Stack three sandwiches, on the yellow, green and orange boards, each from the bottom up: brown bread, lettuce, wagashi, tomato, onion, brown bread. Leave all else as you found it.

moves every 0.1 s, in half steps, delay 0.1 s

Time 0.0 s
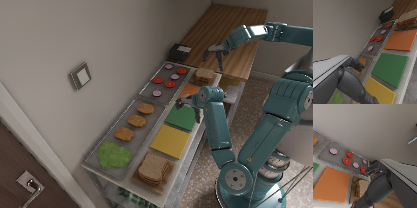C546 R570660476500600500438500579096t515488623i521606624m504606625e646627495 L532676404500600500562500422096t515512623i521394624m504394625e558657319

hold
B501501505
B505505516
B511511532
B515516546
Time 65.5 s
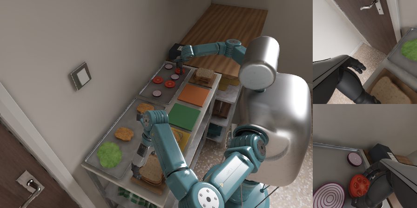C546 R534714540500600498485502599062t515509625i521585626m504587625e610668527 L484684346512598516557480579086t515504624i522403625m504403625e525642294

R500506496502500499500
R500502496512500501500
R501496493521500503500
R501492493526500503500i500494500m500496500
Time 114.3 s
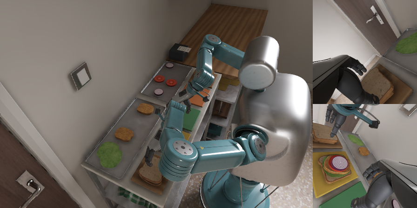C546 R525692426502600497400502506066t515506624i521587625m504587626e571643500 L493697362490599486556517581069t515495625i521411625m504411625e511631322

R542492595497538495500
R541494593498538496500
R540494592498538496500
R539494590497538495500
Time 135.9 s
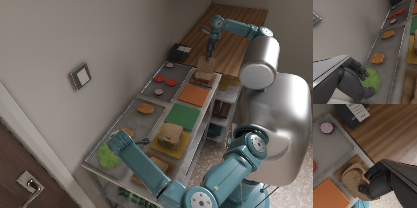C546 R574682521475570433525572565001t516541623i521557624m504557624e649651527 L459683361500600500549500413030t515476624i521431625m504431626e522649294

Rm500498500
hold
Rt500504499i500497499
Rt500503499
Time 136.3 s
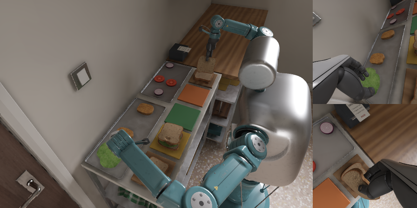C546 R574682521475570433525572565001t516541623i521556624m504557625e649651527 L459683361500600500549500413030t515476624i521431625m504431626e523649294

Rt500502500i500499500m500499500
Rt500501500
Rt500499500
Ri500499500
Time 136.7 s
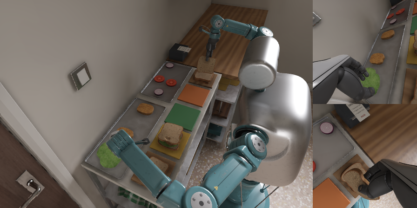C546 R574682521475570433525572565002t515540624i521557625m504557625e649651527 L459683361500600500549500413030t515476624i521431625m504431626e523649294

hold
Ri500501500
Rm500501500
Rt500500501
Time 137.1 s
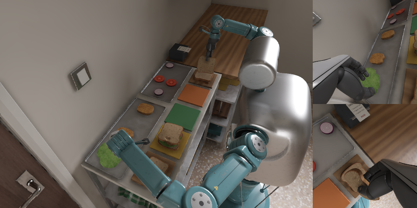C546 R574682521475570433525572565003t515539624i521557625m504556625e649651527 L459683361500600500549500413030t515476624i521431625m504431626e523649294

hold
Rm500499500
Rm500499500
Ri500499500
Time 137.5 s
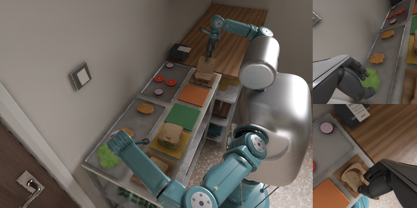C546 R574682521475570433525572565004t515538625i521558625m504557625e649651527 L459683361500600500549500413030t515476624i521431625m504431626e523649294

hold
hold
Rm500499500
hold
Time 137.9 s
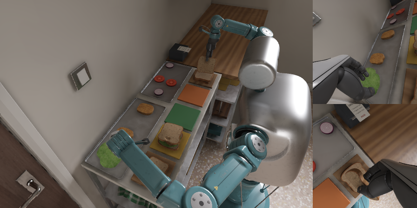C546 R574682521475570433525572565004t515538625i521557625m504557625e649651527 L459683361500600500549500413030t515476624i521431625m504431626e523649294

R499500498 L498502501t500501500i500499500m500499500
R490502480 L487512502500488500500
R480504459 L475522503500474500500
R467506436502502499500 L471526505500466500500e496494506
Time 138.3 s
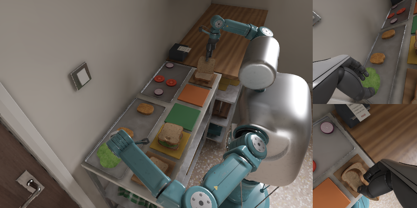C546 R572682518475570433525572565004t515538625i521557625m504557625e648650527 L458685362500600500554500416032t515477624i521430625m504430626e522650295

R460506422504502498500 L473526504500462500500e496494506
R457508412505502497500 L475522503500462500500e496494506
R454508407505504497500 L477522502500462500500
R452508406505504497500 L478518504501462502500
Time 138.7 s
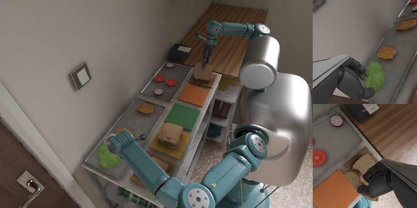C546 R565684504475572435527570567004t515538625i521557625m504557625e642645527 L453690362500600500572499431032t515477624i521430625m504430626e521649296

R454508405505504497500e425444488 L479520503501462502500
R454508405505502497500 L479520503500462500500
R452506406507504496500 L479520503500462500500
R451508404507504496500 L479520503500462500500
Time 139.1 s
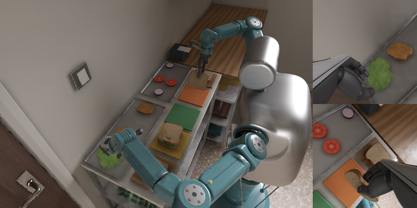C546 R554686482475576440530565570004t515538625i521557625m504557625e621632524 L448694363500600500590500456032t515477624i521430625m504430626e518648299

R453508403508504498500e400452455 L478522504500462500500
R454510405505504497500e402456445 L477524502500462500500
R452508406505504497500e404460436 L475524503501462502500
R450508406505504497500 L475534503500466500500
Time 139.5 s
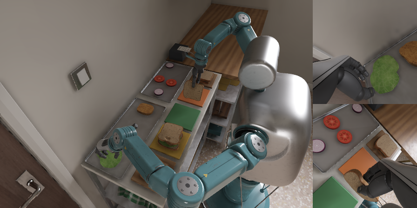C546 R544688462475580445534560572004t515538625i521557625m504557625e600622512 L443699364500600500598500482032t515477624i521430625m504430626e515647305

R451508404506502499500 L477538502500472500500
R452508406506502499500 L486528503500484500500
R454508405505502497500
R454514407504502498500e428498413
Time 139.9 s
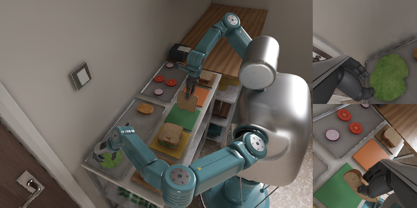C546 R534690442476583450536556575004t515538625i521557625m504557625e581619495 L439705364500600500600500499032t515477624i521430625m504430626e512648309

R457524416502502499500e440504418
R482544467 L500500500500500500500
R511562522
R526566554
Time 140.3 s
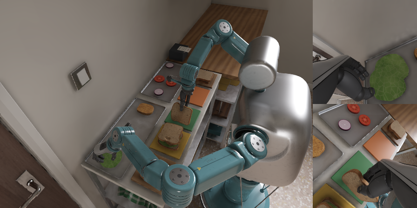C546 R528697430476584451538554575004t515538625i521557625m504557625e573622487 L439705364500600500600500499032t515477624i521430625m504430626e512648309

R529562555
R523552542
R515542531
R509524518
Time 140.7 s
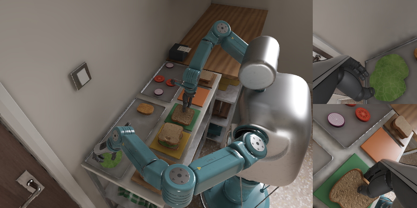C546 R533709440476584451538555575004t515538625i521557625m504557625e576627495 L439705364500600500600500499032t515477624i521430625m504430626e512648309

hold
hold
hold
R499498503514500493500t500500499m500501500 L503512501500494500500e496496506
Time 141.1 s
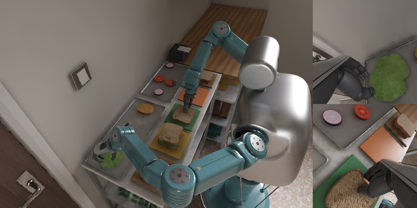C546 R533711441476584451538555575004t515538625i521557625m504557625e576627496 L439705364500600500600500499032t515477624i521430625m504430626e512648309

R499498503529500486500t500494500i500505501m500506500 L504526500500490500500e496500506
R500498500536500482500t500488500i500511501m500511500 L504536500500488500500e496502506
R500500500536500482500t500486500i500513500m500513500 L504538500500488500500e495510507
R501500502527500487500m500509500 L503530501e493512508
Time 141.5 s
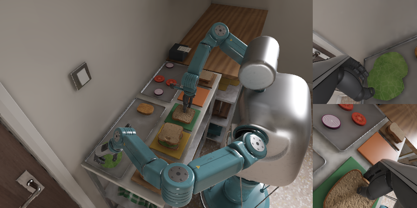C546 R534711442483592465541539582014t515533625i521562626m504562625e571625487 L440709364500600500600500504032t515477624i521430625m504430626e511648310

R502500504518500491500e483508475 L500522500e496510502
R503500505511500495500 L500514500e498506501
R502498504507500496500e493512499
R504488503
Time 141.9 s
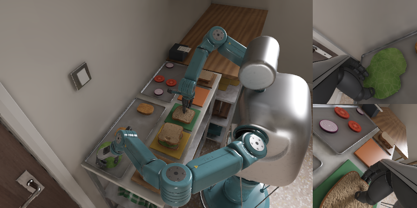C546 R534711444490598480544522587033t515523624i521571625m504571625e567626480 L440714365500600500600500508032t515477624i521430625m504430625e510650311

R504476507
R503460519500496500500
R502448532502492499500
R504458545503488501500
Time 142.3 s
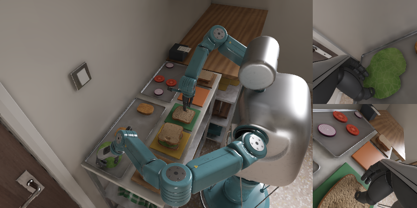C546 R535705446491598481542521588033t515523624i521571625m504571625e571623483 L440714365500600500600500508032t515477624i521430625m504430625e510649311

R504476549503488501500
R503490534502492499500
hold
hold
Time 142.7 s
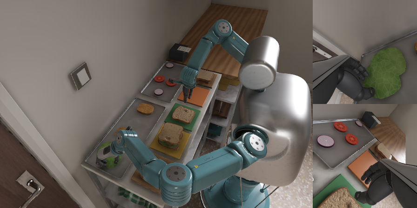C546 R536700454492598482536520591033t515523624i521571625m504571625e575621488 L440714365500600500600500508032t515477624i521430625m504430625e510649311

hold
hold
Lt500496500i500505500m500505500
hold
Lt500496500i500505500m500505500
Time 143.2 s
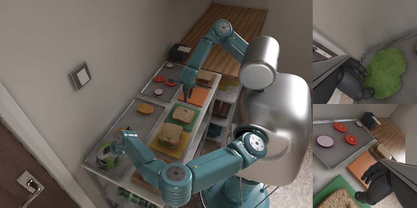C546 R536700454492598482536520591033t515523624i521571625m504571625e575621488 L440714365500600500600500508028t515475624i521432626m504432626e510649311

Lt500497500i500506500m500506500
Lt500497500i500505500m500505500
Lt500497501i500506500m500506500
Lt500496501i500506500m500506500
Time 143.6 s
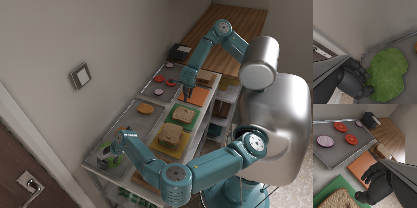C546 R536700454492598482536520591033t515523624i521571625m504571625e575621488 L440714365500600500600500508018t515471624i521438626m504439626e510649311

Lt500496500i500506500m500506500
Lt500494500i500506500m500506500
Lt500493500i500507500m500506500
Li500507499m500506499
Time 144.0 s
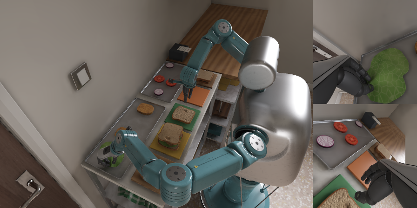C546 R536700454492598482536520591033t515523624i521571625m504571625e575621488 L440714365500600500600500508006t515466625i521445626m504446626e510649311

Lt500494499i500508498m500506499
Lt500493499
Lt500493499m500503500
hold
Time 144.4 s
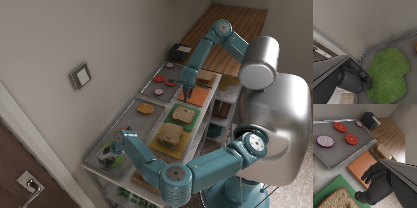C546 R536700454492598482536520591033t515523624i521571625m504571625e575621488 L440714365500600500600500508000t515461625i521451625m504452625e510649311

Lt500493499
Lt500493499
Li499501500
Lt501493497i499504498m500502499
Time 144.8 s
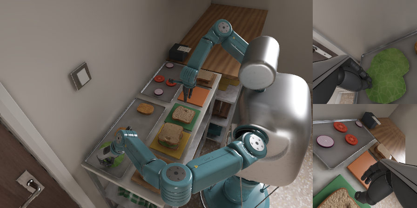C546 R536700454492598482536520591033t515523624i521571625m504571625e575621488 L440714365500600500600500508000t515460626i522450626m504453626e510649311

Lt501489496i499508497m500504498
Lt501487495i499509497m501505498
hold
L500494500
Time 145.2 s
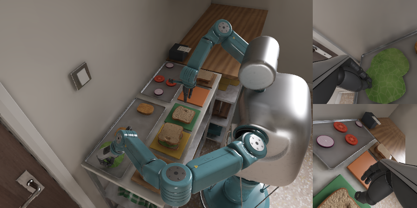C546 R536700454492598482536520591033t515523624i521571625m504571625e575621488 L440714365500600500600500508000t514459625i521451625m504454625e510649311

L500482500
L500464500
L501448502
L511442508
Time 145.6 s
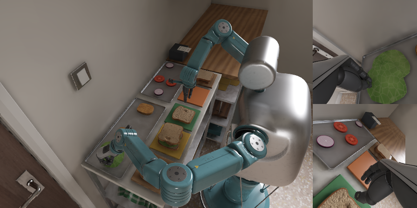C546 R536700454492598482536520591033t515523624i521571625m504571625e575621488 L440709365500600500600500508000t515459625i521451625m505454626e511648310

L525448519t500498500i500499500m499496500
L526464521e506476504
L515482513t501498499e502484504
Lt501496498i500502499m500499499
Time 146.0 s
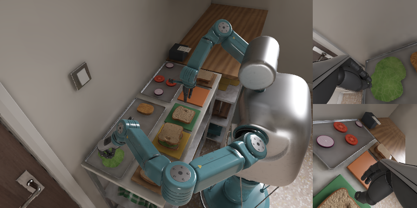C546 R536700454492598482536520591033t515523624i521571625m504571625e575621488 L444700368500600500600500508000t515459625i521448626m504451625e512644310

L500502500
Lt500495499i499504499m500501500
Lt501495499m500501500
hold
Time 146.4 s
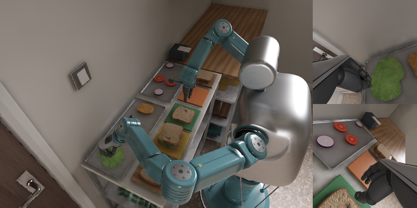C546 R536700454492598482536520591033t515523624i521571625m504571625e575621488 L444700368500600500600500508000t515458625i521448626m504450625e512644310

Lt501497499i500503499m501500500
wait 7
Lt500497499
hold
hold
hold
hold
hold
Li500502499
hold
hold
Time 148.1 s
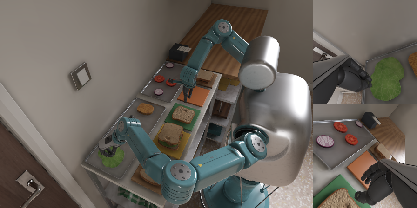C546 R536700454492598482536520591033t515523624i521571625m504571625e575621488 L444700368500600500600500508000t515458625i522449626m505450625e512644310

Lt500496499
Li499503499
hold
hold
Li500503499
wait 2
R502494528501494502500 L499508498500498500500
R505488560503486501500 L498516496t500500499i500499500m499498500
